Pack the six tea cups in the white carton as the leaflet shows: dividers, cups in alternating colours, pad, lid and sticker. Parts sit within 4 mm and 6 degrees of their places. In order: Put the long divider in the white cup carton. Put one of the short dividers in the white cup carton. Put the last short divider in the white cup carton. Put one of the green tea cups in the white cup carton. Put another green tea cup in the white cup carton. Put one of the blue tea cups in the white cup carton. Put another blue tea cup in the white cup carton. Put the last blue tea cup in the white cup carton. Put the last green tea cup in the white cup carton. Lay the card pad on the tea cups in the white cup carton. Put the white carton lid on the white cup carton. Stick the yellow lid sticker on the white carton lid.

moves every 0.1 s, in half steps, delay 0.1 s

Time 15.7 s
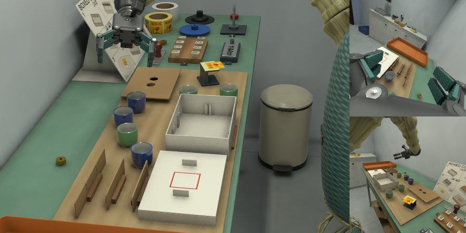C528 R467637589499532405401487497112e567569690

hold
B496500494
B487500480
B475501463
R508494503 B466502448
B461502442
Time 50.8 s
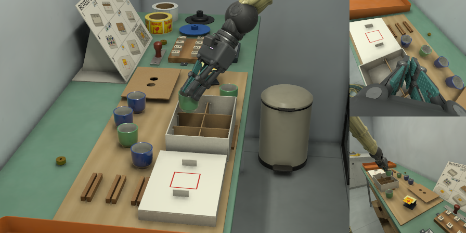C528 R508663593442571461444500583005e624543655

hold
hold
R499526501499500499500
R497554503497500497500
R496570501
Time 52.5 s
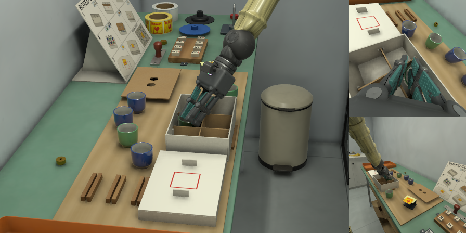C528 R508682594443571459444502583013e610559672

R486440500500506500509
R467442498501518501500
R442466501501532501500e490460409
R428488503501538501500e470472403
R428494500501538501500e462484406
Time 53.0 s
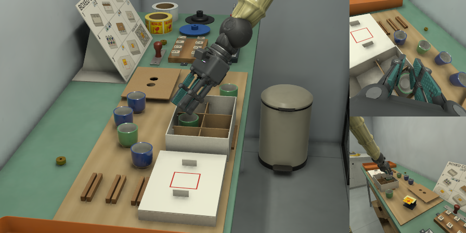C528 R501671594437571467455502589022e613549657

R431496500501538501500e460490405
R431500503503538503500e459492395
R431500503503540503500e461494382
R432500502501538501500e464498368
R442500501501532501500e472504371
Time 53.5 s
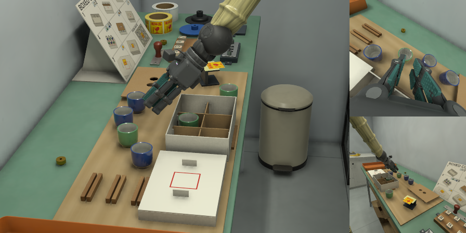C528 R481671595429570492489500599022e603546629

R453500501501526501500e479508395
R475500502501516501500e487506443
Re495502483
Re500500503
R501500499e501500504
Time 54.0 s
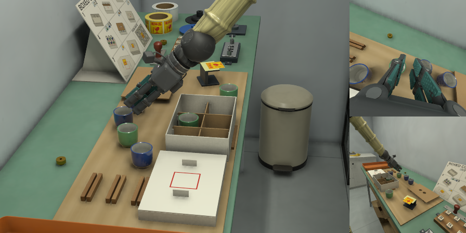C528 R471670595428570506508500600022e598547607

Re500500503
Re499500501
Re500500500
R497502500
R484516501
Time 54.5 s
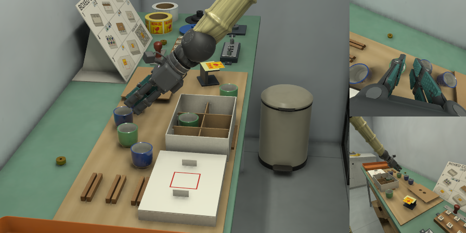C528 R471671595428570506508500600022e598547607

R470532504
R469540505
R476538504
R486534500499498501500
R490530501
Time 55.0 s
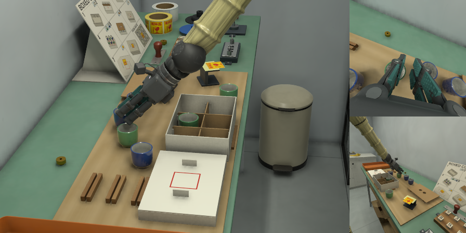C528 R465679596429570506508500600022e590553612

R496520501
hold
R501498499
hold
R499500501500500500478
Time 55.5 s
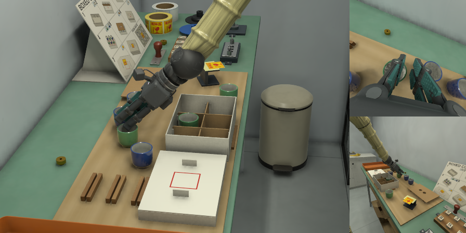C528 R464683596428569505508500600022e586557619

hold
hold
hold
hold
hold
R501482499
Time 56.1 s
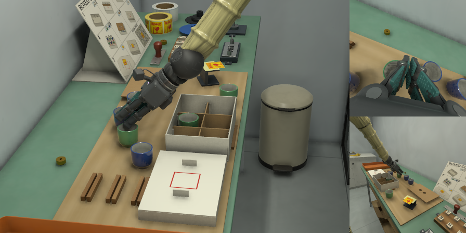C528 R464683596428569505507500600005e586557619

R501452499
R513424496500496500500e552454461
R534410489500488500500e568448504
R558424485500480500500e574454551
R581450480500470500500e572464583
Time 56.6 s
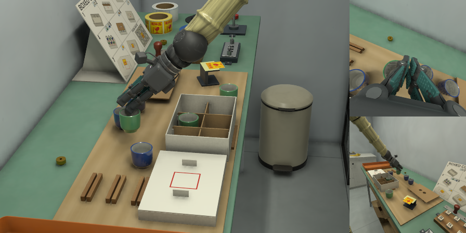C528 R467668595428569503503500600005e596548614

R594474473500464500500e565478610
R599494470499462499500e555494622
R602504470499462499500e548506621
R602506470499462499500e547508603
R601504472500462500500
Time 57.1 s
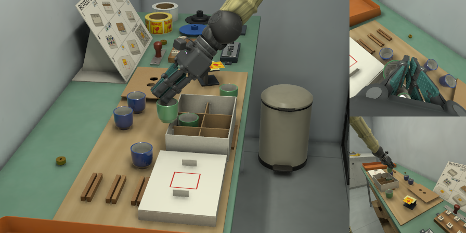C528 R492662588430569481473500596005e612544643

R597504473501464499500
R581506477500468497500
R555504482499478499500
R533504491499486499500
R520504495
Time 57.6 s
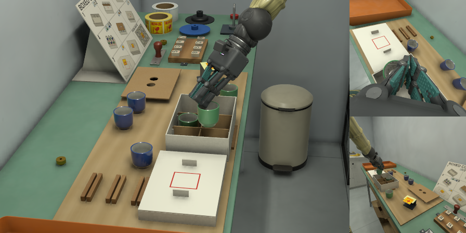C528 R514662582439569462447500585005e623545659

R510500496500496500500
hold
hold
R500526497503500500500
R502554493504500501500
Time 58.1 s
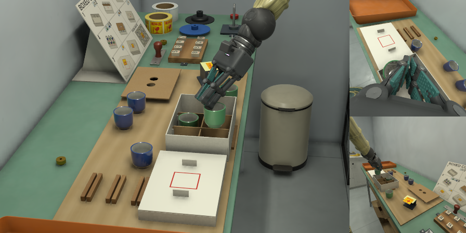C528 R517663581440569459443500582005e624545660

R500570497504500501500
R501572501
R501556499
R500540497
R501522499
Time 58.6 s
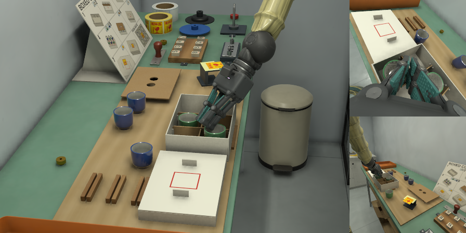C528 R517679581440570461444497582005e609562675

R501510499500500500510
R500502500500500500507
R500500500
hold
hold
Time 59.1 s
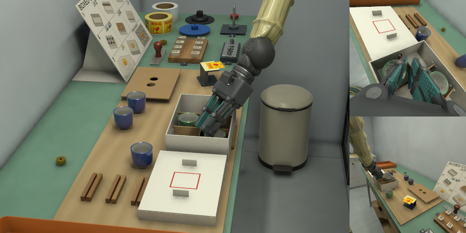C528 R517682581440570461443497582013e607565678

hold
hold
hold
hold
R496468499500502500500
R487440496500506500509
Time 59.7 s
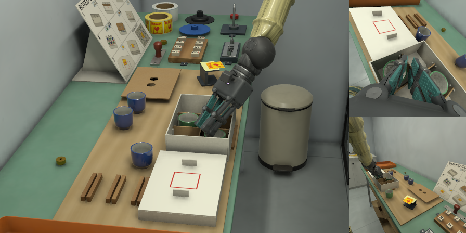C528 R517682581440570461444497583013e607565677

R468444487500518500500e518442430
R444466479500532500500e483464425
R431486478499538499500e462484426
R431492478497538500500e453494429
R431494478499538501500
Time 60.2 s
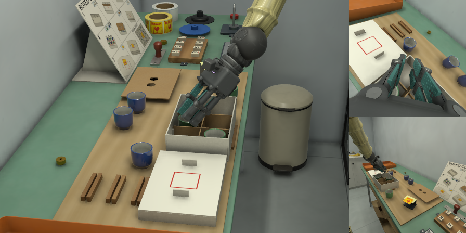C528 R504671577433570476465498594022e608554660

R431498478499538501500
R432500476499538501500
R435498479499538501500
R444498482500532500500
R456500484500524500500
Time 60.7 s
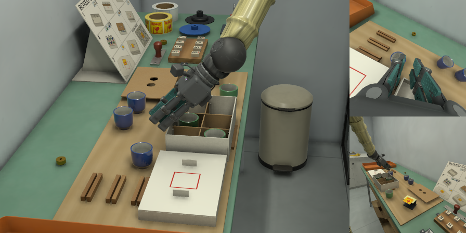C528 R486670571428570499499500600022e595553638

R476500493499514501500
R493498498
hold
hold
R483518500e485510490
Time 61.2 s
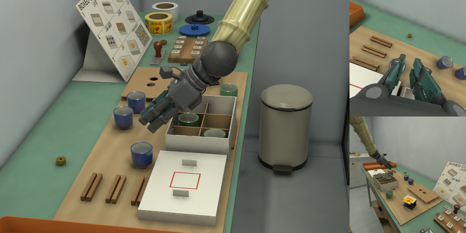C528 R482670569428569505508500600022e591555631

R469536502501500499500
R467544501
R475540502
R484534501
R492532500
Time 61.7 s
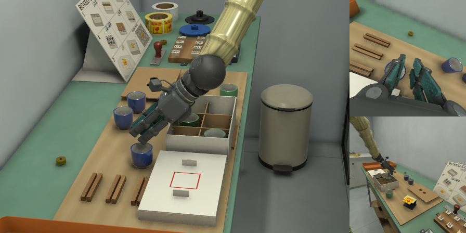C528 R475679570429570506508500600022e584560629

R496520499
hold
hold
R500498500500500500478
R500500500
hold
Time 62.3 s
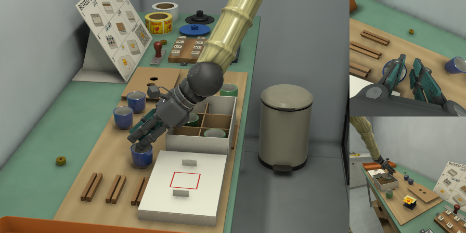C528 R474683570429570506508500600022e581563629

hold
hold
hold
hold
hold
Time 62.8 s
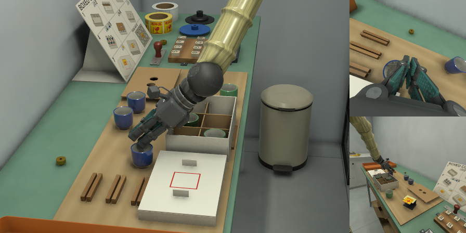C528 R474683570429570506508500600005e581563629

R500494500
R501466501
R506436503500498500500
R521416510500492500500e559452521
R538414525500484500500e576448544
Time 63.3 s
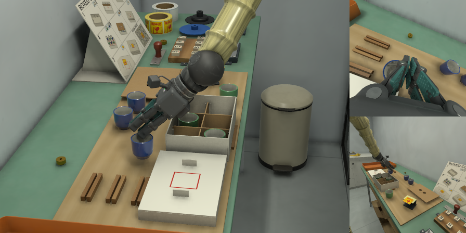C528 R475674570429570505506500600005e585559629

R559434540500476500500
R577462553500468500500
R585486559499464499500
R588500559499462499500
R588504559500462500500e583500597
